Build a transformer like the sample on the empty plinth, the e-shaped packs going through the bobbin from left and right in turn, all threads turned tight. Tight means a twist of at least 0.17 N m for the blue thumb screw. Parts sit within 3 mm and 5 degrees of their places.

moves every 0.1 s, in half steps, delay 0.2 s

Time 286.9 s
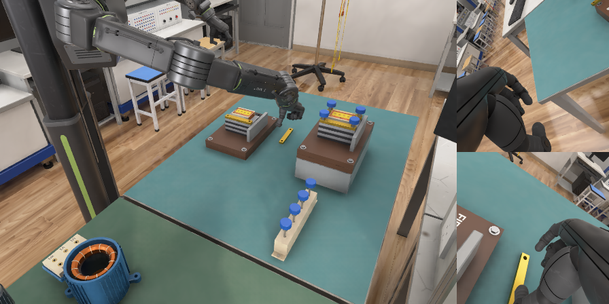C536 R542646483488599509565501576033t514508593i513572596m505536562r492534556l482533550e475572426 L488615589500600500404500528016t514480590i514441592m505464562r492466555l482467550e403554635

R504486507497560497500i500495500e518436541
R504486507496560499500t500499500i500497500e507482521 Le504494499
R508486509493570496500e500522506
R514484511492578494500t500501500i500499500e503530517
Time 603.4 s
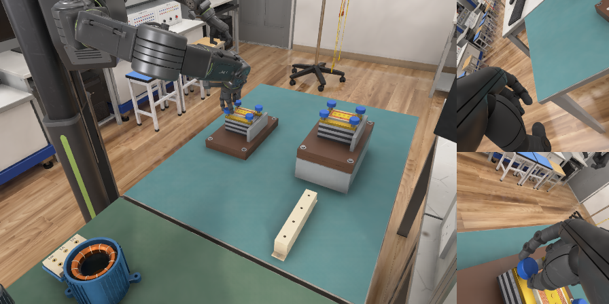C536 R494633483499600500490500599001t500530604i525550605m505538559r492534553l483533548e463558403 L488615588500600500404500528016t514480590i514441592m505464562r492466555l482467550e403555635

Rt516513496
Rt515515495i495486494
Rt514517494i494485493
Rt513518493i494484493
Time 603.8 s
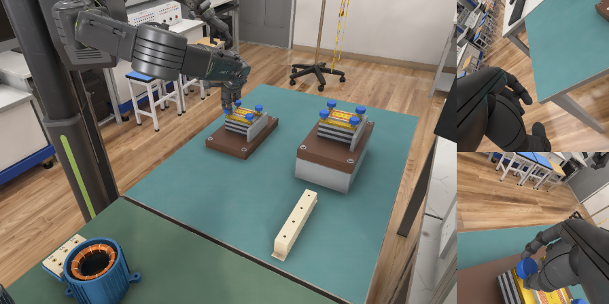C536 R494632483499600500490500599006t504526605i522552605m505538559r492534553l483533548e463558403 L488615589500600500404500528016t514480590i514441592m505464562r492466555l482467550e403555635

Rt512519493
Rt511520492i498482493
Rt509521492
Rt503499499i498502500
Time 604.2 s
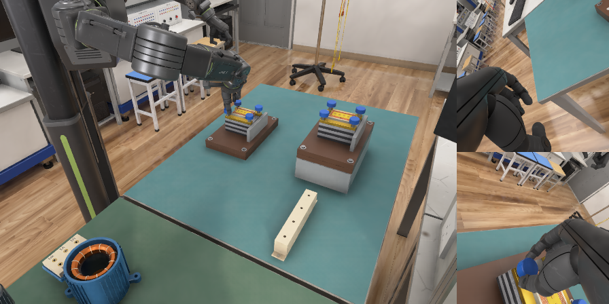C536 R494632483499600500490500599009t510524605i515555605m505538559r492534553l483533548e463558404 L488615589500600500404500528016t514480590i514441592m505464562r492466555l482467550e403555635

Rt500496499i499505500
Ri500505500
Rt494498500i505503500
Rt488501500i511499500
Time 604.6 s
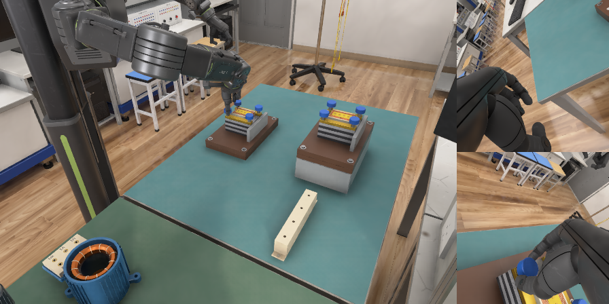C536 R494633483499600500490500599014t514522604i512559605m505538559r492534553l483533548e463558403 L488615589500600500404500528016t514480590i514441592m505464562r492466555l482467550e403555635

Rt485506500i514494500
Rt489508500i511492500
Rt498510500i503490499
Rt509514499i495486497
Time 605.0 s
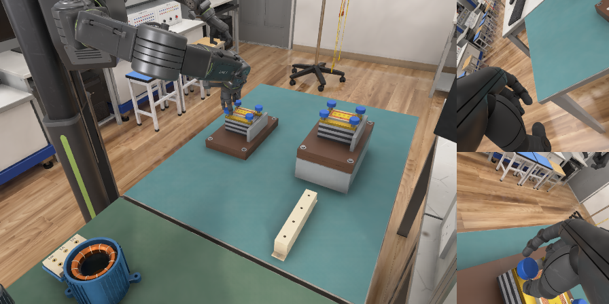C536 R494632483499600500490500599011t500523604i525557605m505538559r492534553l483533548e463558403 L488615589500600500404500528016t514480590i514441592m505464562r492466555l482467550e403555635

Rt514517497i491483494
Rt516512498i492488495
hold
Rt515512497
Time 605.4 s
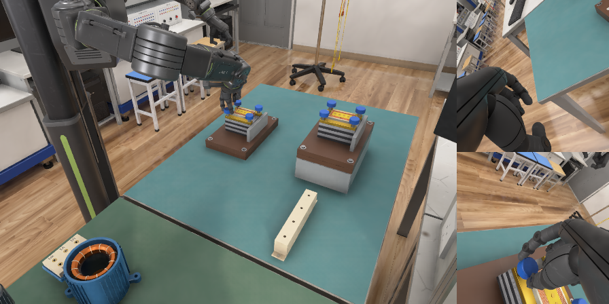C536 R494633483499600500490500599001t501530605i525549605m505538559r492534553l483533548e463558403 L488615588500600500404500528016t514480590i514441592m505464562r492466555l482467550e403555635

Rt515515496
Rt514517494i494486493
Rt514518493i494485493
Rt513519492
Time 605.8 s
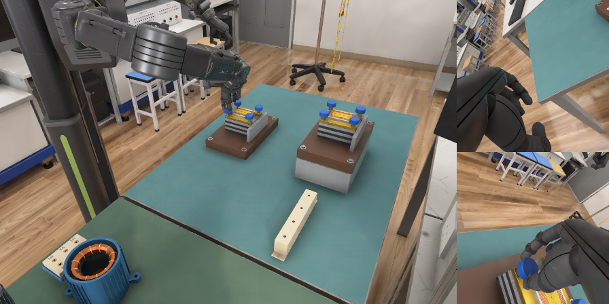C536 R494632483499600500490500599006t505526605i522552605m505538559r492534553l483533548e463558403 L488615589500600500404500528016t514480590i514441592m505464562r492466555l482467550e403555635

Rt511520492
Ri499482493
Rt503500500i497501500
Rt502497500i497504500
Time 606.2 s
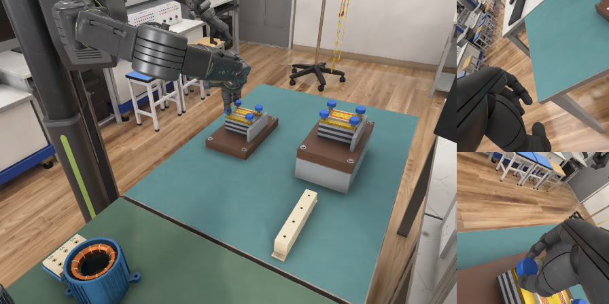C536 R494633483499600500490500599010t512524605i516555605m505538559r492534553l483533548e463558404 L488615589500600500404500528016t514480590i514441592m505464562r492466555l482467550e403555635

Rt501496499i499505500
R499500499t497497500i502503500
Rt491500500i509500500
Rt486504500i513496500
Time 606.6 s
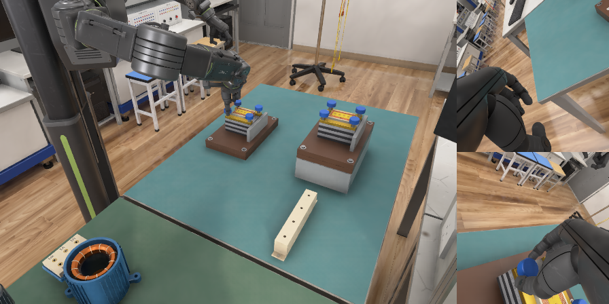C536 R494632483499600500490500599015t514521604i512560605m505538559r492534553l483533548e463558403 L488614589500600500404500528016t514480590i514441592m505464562r492466555l482467550e403555635

Rt486508500i513493500
Rt494509499i506492499
Rt504513499i497488498
Rt512516498i491484495
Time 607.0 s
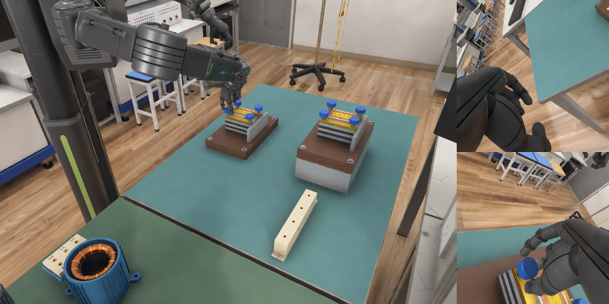C536 R494633483499600500490500599009t498525605i527555606m505538559r492534553l483533548e463558403 L488615589500600500404500528016t514480590i514441592m505464562r492466555l482467550e403555635

Rt514517497i491484494
Rt516511498i494488495
Rt516512498i494487495
Rt516513496i494487494
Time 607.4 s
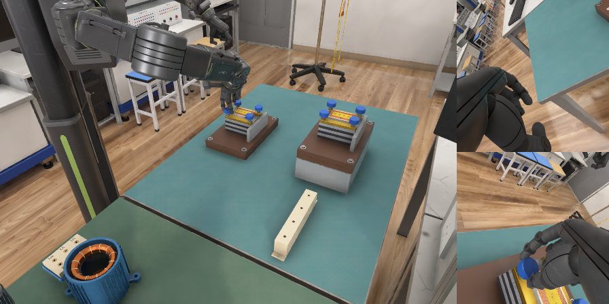C536 R494633483499600500490500599002t500529605i523551605m505538559r492534553l483533548e463558403 L488614588500600500404500528016t514480590i514441592m505464562r492466555l482467550e403555635

Rt515515495i494486494
Rt514517494i494485493
Rt513519493i495484493
Rt511520492
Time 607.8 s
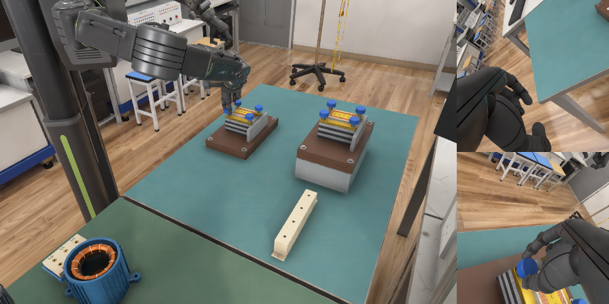C536 R494633483499600500490500599007t506525605i521553606m505538559r492534553l483533548e463558404 L488615589500600500404500528016t514480590i514441592m505464562r492466555l482467550e403555635

Rt509521492
hold
Rt501498499i498502500
Rt501495499i498505500
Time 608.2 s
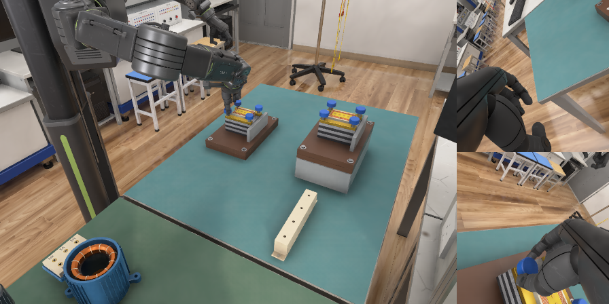C536 R494633483499600500490500599010t513524605i514556605m505538559r492534553l483533548e463558404 L488615589500600500404500528016t514480590i514441592m505464562r492466555l482467550e403555635

Rt499496500i500505500
Rt493498500i506502500
Rt487502500i512498500
Rt485507500i513494500
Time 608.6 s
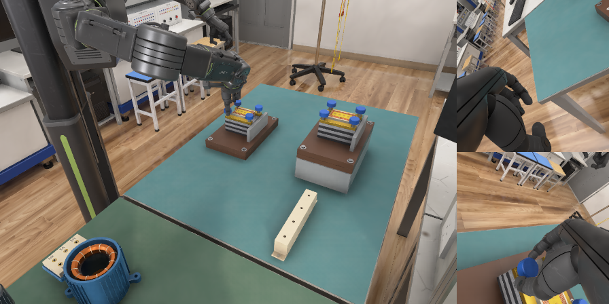C536 R494633483499600500490500599016t514520605i513560605m505538559r492534553l483533548e463558403 L488614589500600500404500528016t514480590i514441592m505464562r492466555l482467550e403555635

Rt490508500i509492500
Rt500511499i500490498
Rt510516498i493485496
Rt514517497i491483494
